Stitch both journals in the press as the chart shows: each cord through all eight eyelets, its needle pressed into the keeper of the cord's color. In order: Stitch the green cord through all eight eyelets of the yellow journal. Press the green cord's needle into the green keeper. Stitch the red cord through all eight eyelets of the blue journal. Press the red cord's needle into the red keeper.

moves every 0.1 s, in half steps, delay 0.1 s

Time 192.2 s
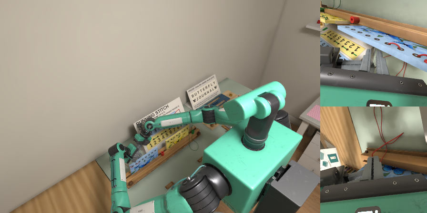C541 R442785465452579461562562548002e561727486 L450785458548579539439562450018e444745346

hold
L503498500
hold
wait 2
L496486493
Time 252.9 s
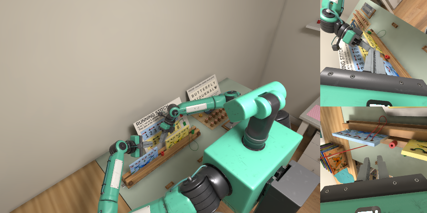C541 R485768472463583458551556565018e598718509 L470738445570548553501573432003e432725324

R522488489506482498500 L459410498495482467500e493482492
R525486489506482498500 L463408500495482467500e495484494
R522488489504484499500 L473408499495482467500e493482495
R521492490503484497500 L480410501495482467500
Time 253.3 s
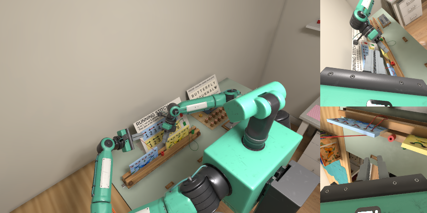C541 R489766470471585457543552574018e597716510 L460718445572532561529566431003e431720321

R515494493503486497500 L488408505497482469500
R509496495504490499500 L495408507497482469500
R506498498503494500500 L505408509495482467500e492478499
R504500499502496499500 L513408510495482467500
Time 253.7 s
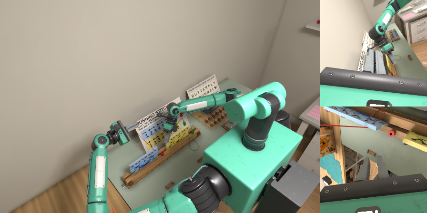C541 R492765468476587456536550579018e597714510 L456698446569517570553553434003e430717319

R504500499502494499500 L523406512494482468500
R503500497 L531406515495482467500
R502500499500496500500 L537408516497482469500
R502502499502494499500 L540408516495480467500e485452510
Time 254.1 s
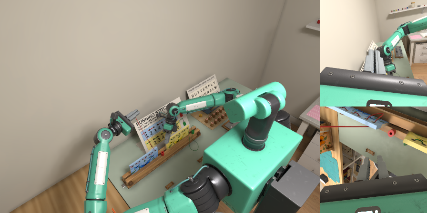C541 R492765468479587456533548581018e596714510 L460678449562504579573534441003e427711320

R502500499503494500500 L541406514495480467500e482434507
R503500497503496500500 L541408514495482467500e482426513
R503500497502496499500 L535424512496486474500e486438517
R502500499 L526444509497488481500e490454513
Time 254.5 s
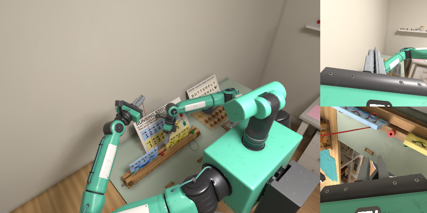C541 R492766467481588457530547583018e594714510 L468658453549494587587512452003e424697321

R503500500500498500500 L517466504498492489500e495464507
L510484499
L504494499
hold
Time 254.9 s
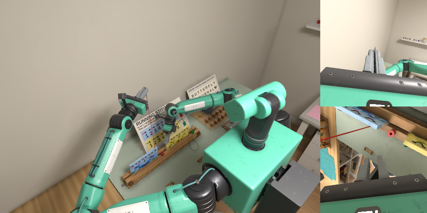C541 R492766467482588457529547583018e593714510 L472650454543491590590503457003e423689322

hold
hold
hold
R502498499 L507500502
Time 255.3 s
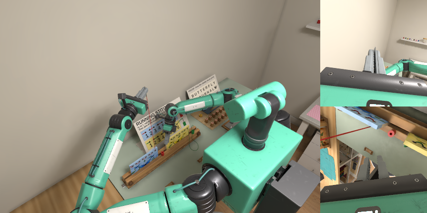C541 R492766467482588457529547583018e593714510 L471650454543491590590503457003e423689322

hold
hold
hold
hold
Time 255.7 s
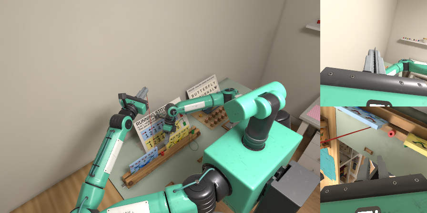C541 R492766467482588457529547583018e593714509 L472650454543491590590503457003e422689322

hold
hold
hold
hold
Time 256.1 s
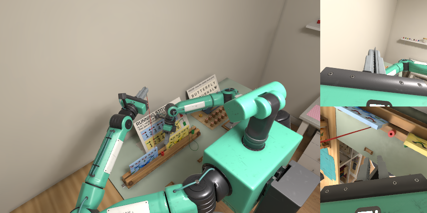C541 R492766467482588457529547583018e593714509 L472650454543491590590503457003e422689322

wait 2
L512514495501502507500
L519532491502504517500
L526550488504506526500
L531564484505508533500
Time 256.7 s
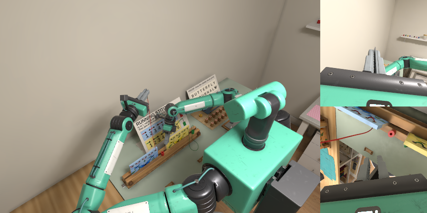C541 R492766467482588457529547583018e593714509 L473654453545493589589509456003e423691322

L532570483506508537500
L532570483506508537500e506526489
L532570483504508536500
L532570483504508536500
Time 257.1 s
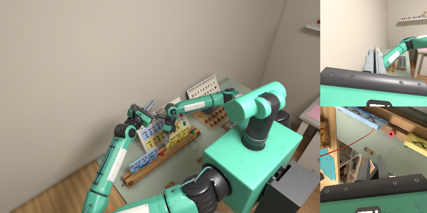C541 R492766467482588457529547583018e593714510 L479669450551502586581534451003e424698319

L531570484503508537500
L531570484503508537500
L528570484506508537500
L527572485506510537500e505508493
